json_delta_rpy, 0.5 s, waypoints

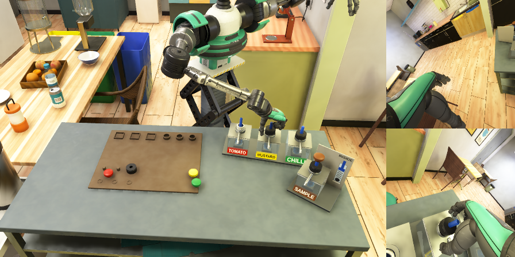R 504 -175 129, 1 3 -100, 26 97 4, 73, tips 13 2 124, 24 90 125, 6 90 125, -10 40 66, -22 39 60. L 382 398 464, 0 0 -100, -100 0 0, 96, tips 15 12 123, 21 -106 124, 4 -106 125, -13 -107 122, -28 -104 102. Base. Camera 1083 -1079 985, -59 49 -64, 65 76 -1

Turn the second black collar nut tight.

{"right": {"position": {"x": -1.3, "y": 0.8, "z": 1.0}, "rotation": {"roll": -0.1, "pitch": -0.1, "yaw": 0.1}, "grip": 0.75, "thumb": {"thumb_x": 2.3, "thumb_y": 1.3, "thumb_z": 1.0}, "index": {"index_x": 0.0, "index_y": 0.2, "index_z": 0.0}, "middle": {"middle_x": 0.3, "middle_y": -0.1, "middle_z": 0.0}, "ring": {"ring_x": 0.0, "ring_y": -0.1, "ring_z": -0.1}, "little": {"little_x": 0.3, "little_y": -0.6, "little_z": -0.4}}, "left": {"position": {"x": -1.5, "y": 1.4, "z": 0.3}, "rotation": {"roll": -0.1, "pitch": -0.1, "yaw": 0.0}}, "base": {"forward": -0.3, "left": 0.5, "turn_left": 0.0}}
